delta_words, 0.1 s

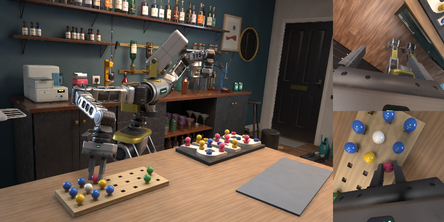R -223 432 895, -7 93 -37, -98 0 17, 25. L 266 190 1772, 0 100 0, -31 0 -95, 110. Base. Camera 473, 1 20 98, 100 -6 0

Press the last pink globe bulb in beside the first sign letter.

R up 6 close 9
